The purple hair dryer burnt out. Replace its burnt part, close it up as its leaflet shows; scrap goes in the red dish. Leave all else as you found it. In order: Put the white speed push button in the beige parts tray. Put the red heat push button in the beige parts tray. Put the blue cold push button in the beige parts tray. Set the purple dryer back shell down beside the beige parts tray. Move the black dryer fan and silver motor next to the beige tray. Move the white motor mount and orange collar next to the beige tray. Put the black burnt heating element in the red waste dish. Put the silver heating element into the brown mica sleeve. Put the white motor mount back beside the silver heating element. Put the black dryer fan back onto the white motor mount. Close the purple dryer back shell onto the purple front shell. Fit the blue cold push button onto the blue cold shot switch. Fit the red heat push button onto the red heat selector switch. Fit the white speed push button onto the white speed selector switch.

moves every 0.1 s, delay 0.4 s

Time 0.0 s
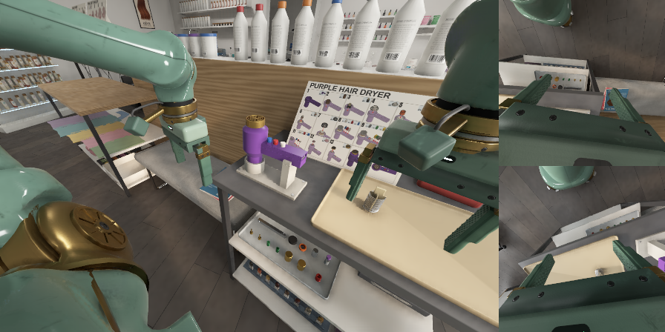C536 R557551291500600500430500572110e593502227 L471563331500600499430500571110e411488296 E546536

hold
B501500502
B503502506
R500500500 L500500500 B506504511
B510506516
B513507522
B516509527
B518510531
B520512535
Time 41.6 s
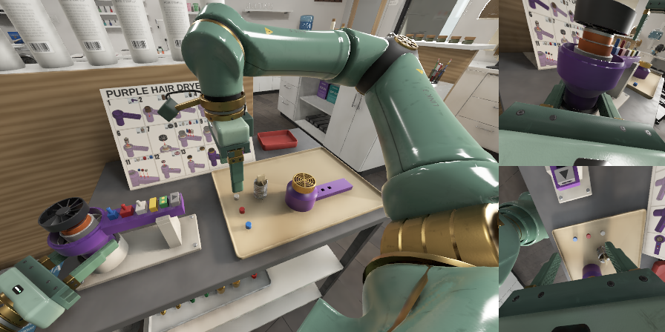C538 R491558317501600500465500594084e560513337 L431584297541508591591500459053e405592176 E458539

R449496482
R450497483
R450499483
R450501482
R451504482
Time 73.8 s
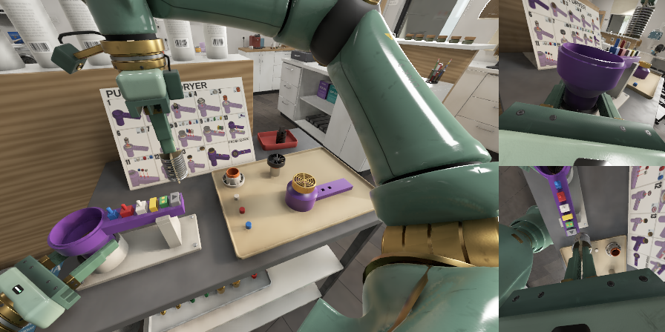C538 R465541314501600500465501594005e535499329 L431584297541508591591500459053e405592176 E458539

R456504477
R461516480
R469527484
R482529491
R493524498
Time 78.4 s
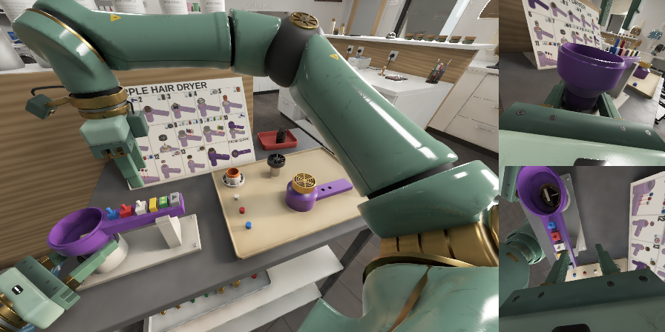C539 R451557316499600500464500593049e521507327 L431584297541508591591500459053e405592176 E458539

R537518535
R536521534
R535523534
R533527532
R528531528
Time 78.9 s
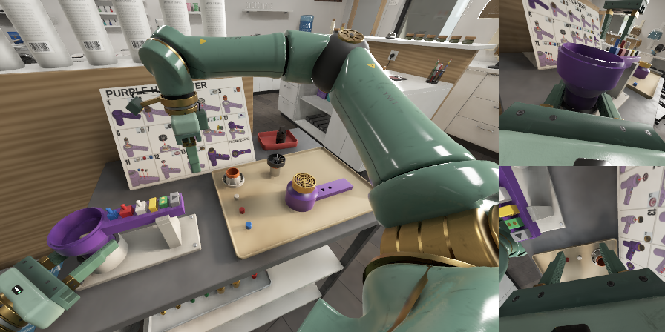C539 R472565337500600499464500593064e543512336 L431584297541508591591500459053e405592176 E458539

R519530518
R510525508
R503514502
hold
hold
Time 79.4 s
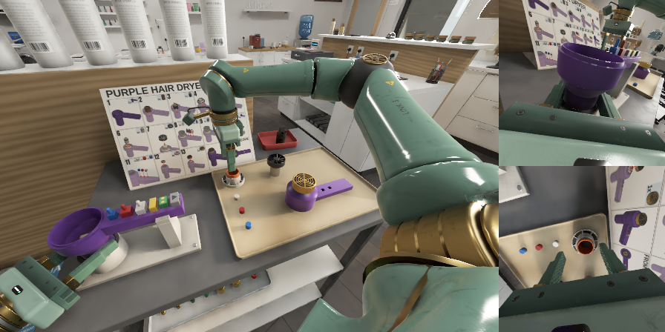C539 R489580355500600499464501593064e559520339 L431584297541508591591500459053e405592176 E458539

hold
R501510500
R501519500
R501520500
R501515500
R500508500
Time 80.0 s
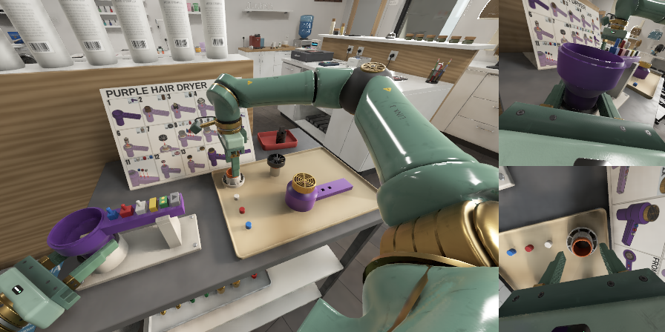C538 R490585356500600500464500593064e561524340 L431584297541508591591500459053e405592176 E458539

hold
hold
R500499500500500501473
hold
hold
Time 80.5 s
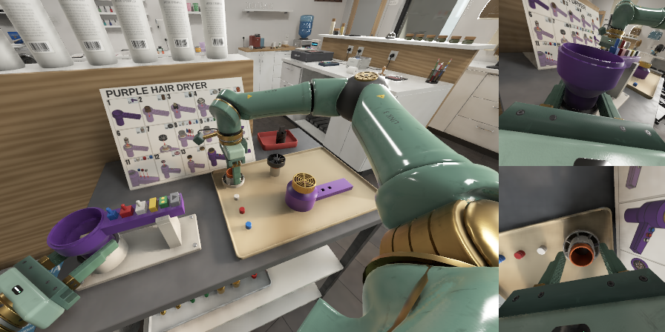C538 R490594356501600500464500593064e561528341 L431584297541508591591500459053e405592176 E458539

hold
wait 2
R500488499
R500476500
R500473500
R500477500
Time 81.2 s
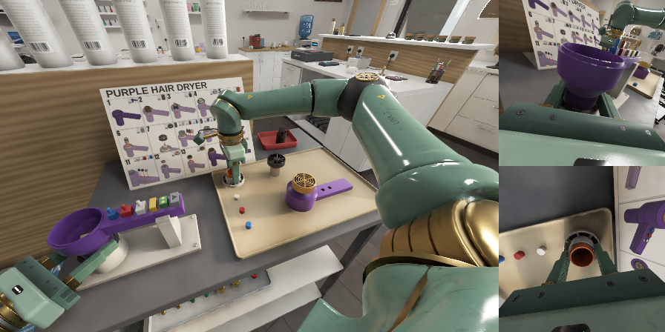C538 R490594356500600500464500593047e561528341 L431584297541508591591500459053e405592176 E458539

R500486500
hold
hold
hold
hold
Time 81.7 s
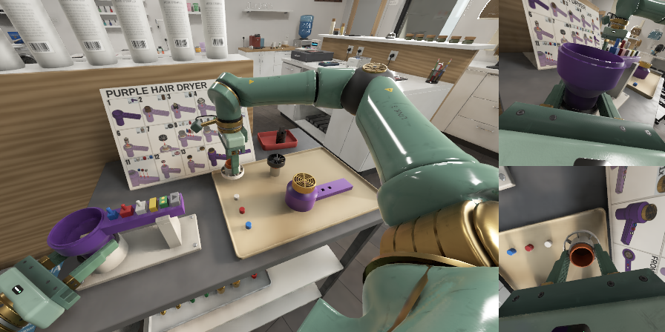C538 R490584356499600500464500593047e562524340 L431584297541508591591500459053e405592176 E458539

R491493491
R482486481
R473480472
R468477468
R466475466
R465475466500500500500
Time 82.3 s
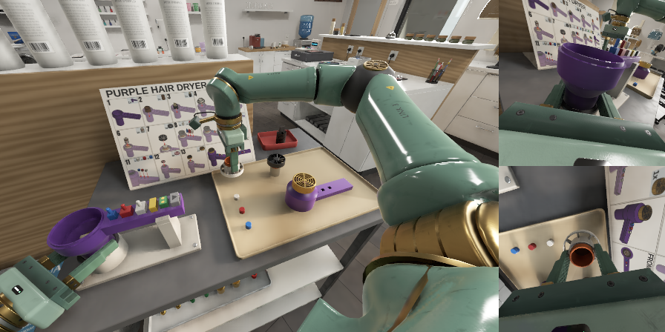C539 R489582355500600500464500593047e560522340 L431584297541508591591500459053e405592176 E458539

R465476465
R465477465
R465477466500500500500
R465477465
R464479464
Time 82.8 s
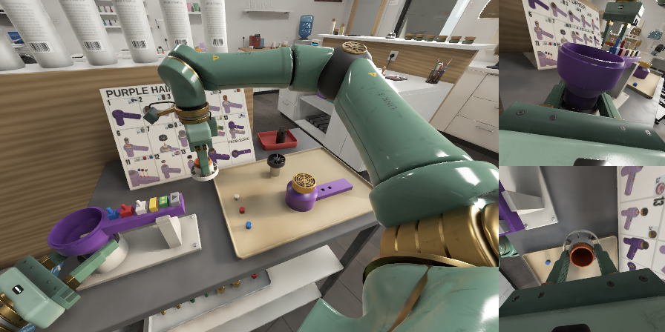C538 R472569337500600500465500593047e545515338 L431584297541508591591500459053e405592176 E458539

R464480464
R463481465
R463483464
R463487463
R465493465
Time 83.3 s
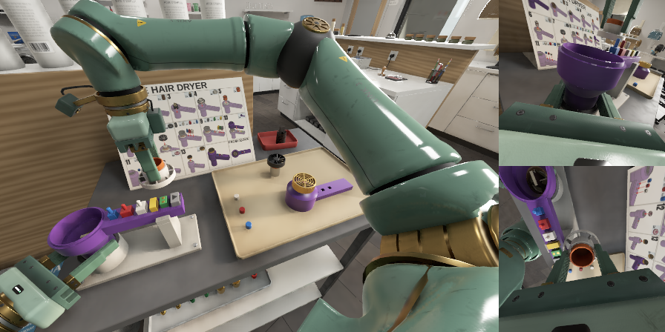C538 R452557317501600500465500594047e524508329 L431584297541508591591500459053e405592176 E458539

R473507474
R483520484
R492526493
R498524498
R501515500
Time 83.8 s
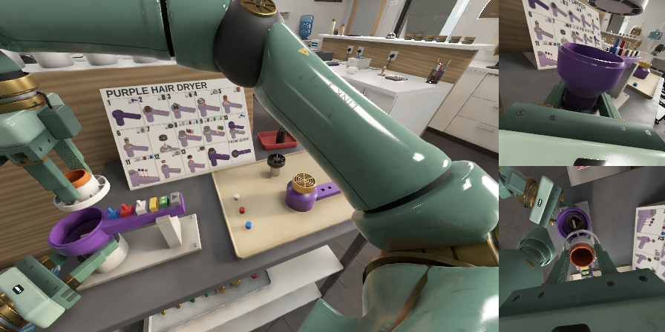C538 R432549297501600500465500594047e503504313 L431584297541508591591500459053e405592176 E458539

hold
hold
R500499500
hold
R500501500
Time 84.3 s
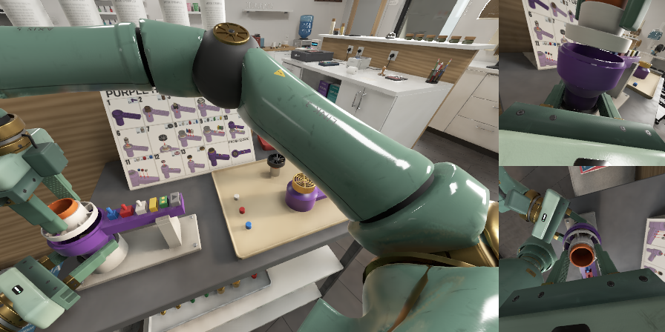C539 R428560292500600500464500593047e498510312 L431584297541508591591500459053e405592176 E458539

R500504500
R500506500
R500506500
hold
hold
R500500500
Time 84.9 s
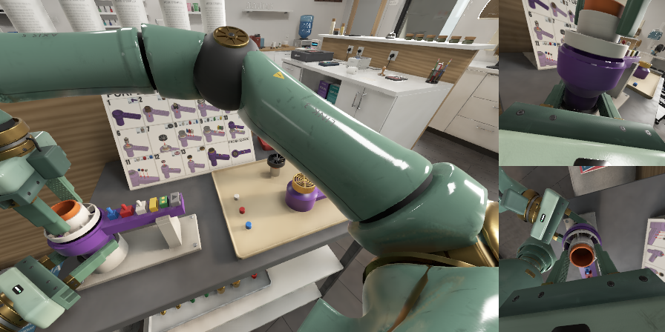C538 R428562293500600500464500593047e498511312 L431584297541508591591500459053e405592176 E458539

R501498500
hold
R501498499
hold
hold
R500502500
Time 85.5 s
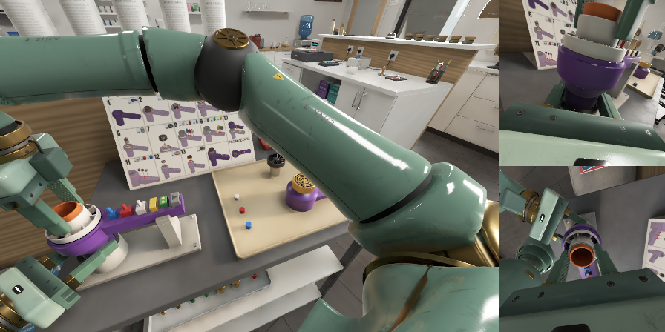C538 R428562293500600500464500593047e498511312 L431584297541508591591500459053e405592176 E458539

R500503500
R501502500
hold
hold
hold
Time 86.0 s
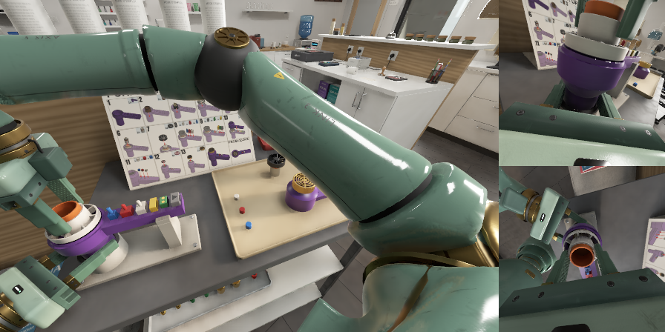C538 R428562292500600500464500593047e498511312 L431584297541508591591500459053e405592176 E458539

R500499499
R500498499
hold
R501499500
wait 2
R501501499
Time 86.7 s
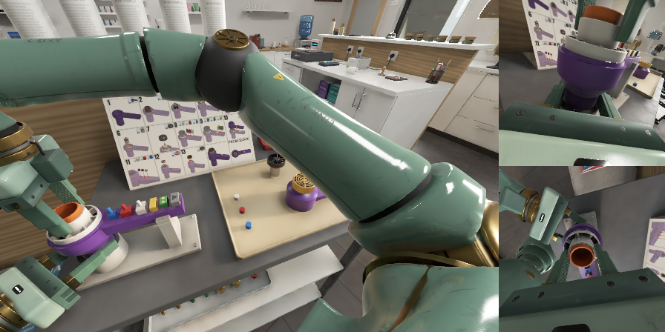C538 R428563292500600500464500593047e498511312 L431584297541508591591500459053e405592176 E458539

R501503499
hold
hold
hold
R501508499
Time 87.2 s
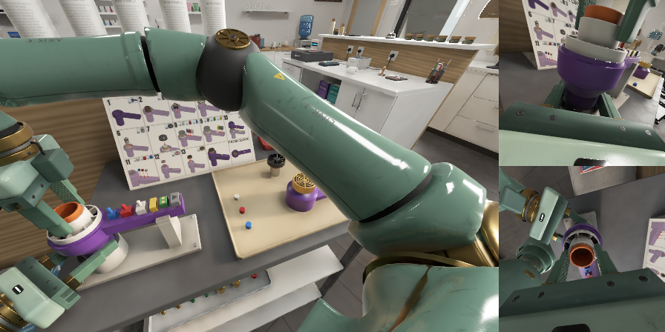C538 R428563292500600500464500593047e498511313 L431584297541508591591500459053e405592176 E458539

R501516499
R500517500
R499511500
R499506500
hold
hold
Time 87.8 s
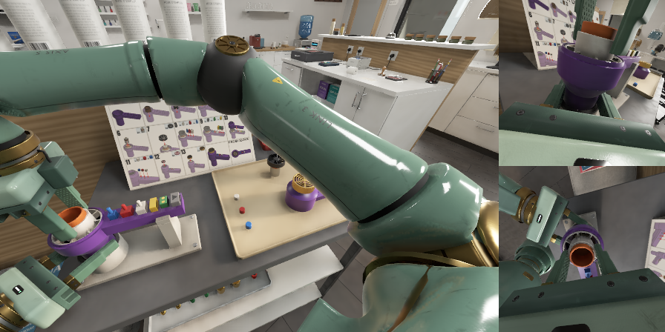C538 R428567292500600500464500593047e498513314 L431584297541508591591500459053e405592176 E458539

R500501501500500500514
R500501501500500500503
R500501500
hold
hold
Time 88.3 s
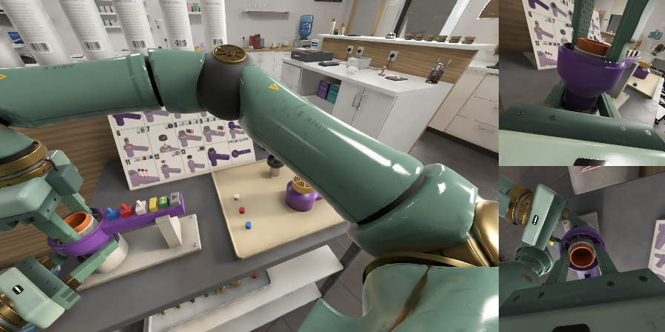C538 R428570292500600500464500593047e497515314 L431584297541508591591500459053e405592176 E458539

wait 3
R500491500
R500481500
R500473500
R502471502500500500503
R511476508
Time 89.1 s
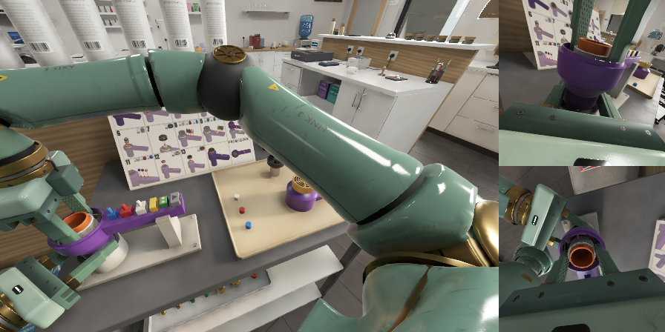C538 R428570292500600500464500593050e497515314 L431584297541508591591500459053e405592176 E458539

R522483515500500500503
R533490523
R540495528500500500504
R543499530
R543502530500500499503
